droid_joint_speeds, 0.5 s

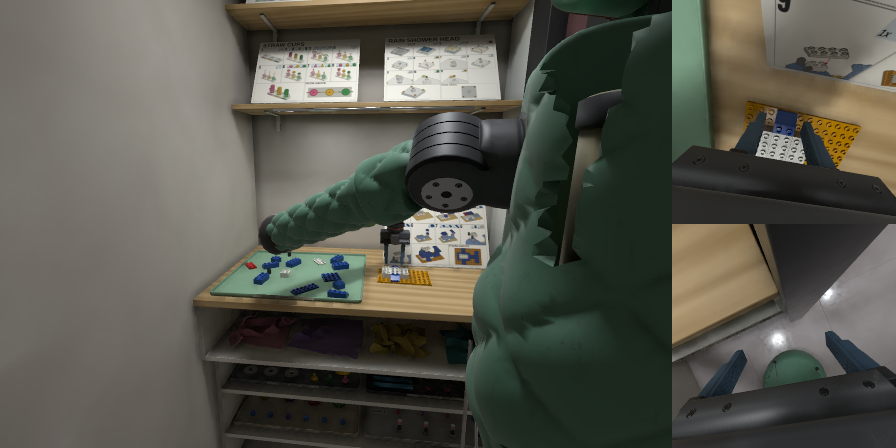R joints 60 39 -99 144 -146 98 -76, 423 -61 25, 34 0 -94, 0 -100 0, 110. L joints 43 58 -49 103 67 -94 46, 734 425 46, 0 0 -100, 18 -98 0, 48. Torso joints 759. Base. Camera -505 241 472, 92 31 -22, 32 -95 0

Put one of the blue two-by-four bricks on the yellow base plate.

[0.00, 0.00, 0.00, 0.00, 0.00, 0.00, 0.00, 0.00, 0.03, 0.16, 0.01, -0.16, 0.10, 0.09, -0.51, 0.56, 0.000, 0.000, 0.000, 0.000]
